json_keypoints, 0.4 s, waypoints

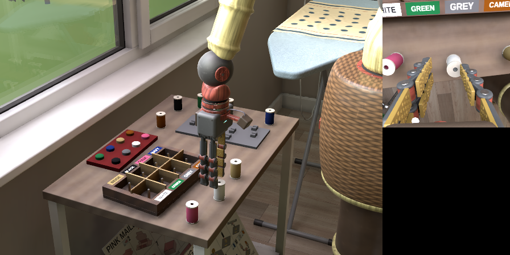R 381 356 819, 0 -1 -100, -10 -99 1, 44. Camera -85 1468 1541, 39 -81 -44, -90 -43 -1
{"arm": {"points": [381.6, 356.9, 939.5, 384.7, 387.9, 819.2, 378.0, 324.3, 819.7]}}

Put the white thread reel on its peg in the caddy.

{"arm": {"points": [374.4, 342.1, 919.6, 376.3, 361.5, 799.4, 372.0, 320.7, 799.8]}}
